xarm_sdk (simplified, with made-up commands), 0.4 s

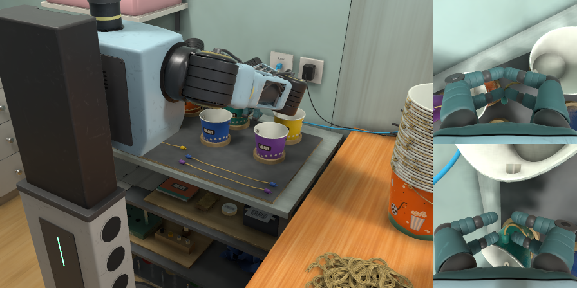R 662 -75 72, 50 10 -86, -86 -2 -51, 17, tips 19 -17 109, 19 17 109, -19 17 109, -19 -17 109. L 656 103 120, 60 2 -80, -34 -90 -27, 0, tips 19 4 109, 19 -7 111, -19 -7 109, -19 7 109. Base. Camera -578 -630 707, 75 44 -50, 51 -86 1
right.set_servo_cartesian([661.7, -74.9, 72.2, -149.5, 4.0, -86.0])
right.set_gripper_position(133)
right.move_thumb(18.6, -17.0, 109.0)
right.move_index(18.6, 16.6, 109.2)
right.move_middle(-18.6, 17.4, 108.9)
right.move_ring(-18.6, -17.3, 108.9)
left.set_servo_cartesian([655.9, 102.8, 119.7, -161.1, -32.6, -31.0])
left.set_gripper_position(0)
left.move_thumb(18.6, 4.0, 109.4)
left.move_index(18.6, -7.1, 110.8)
left.move_middle(-18.6, -7.3, 108.9)
left.move_ring(-18.6, 6.8, 109.0)
base.move(0.0, 0.0, 0.0)

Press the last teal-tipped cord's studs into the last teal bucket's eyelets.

right.set_servo_cartesian([660.6, -69.4, 70.3, -150.0, 7.0, -86.6])
right.set_gripper_position(17)
right.move_thumb(18.6, -8.4, 109.0)
right.move_index(18.6, 8.6, 109.3)
right.move_middle(-18.6, 9.3, 108.9)
right.move_ring(-18.6, -9.2, 108.9)
left.set_servo_cartesian([644.4, 114.2, 120.7, -193.6, -35.3, 25.3])
left.move_thumb(18.6, 0.3, 107.2)
left.move_index(18.6, -1.2, 106.4)
left.move_middle(-18.6, -3.7, 106.0)
left.move_ring(-18.6, 2.8, 106.0)
base.move(0.0, 0.1, 0.0)
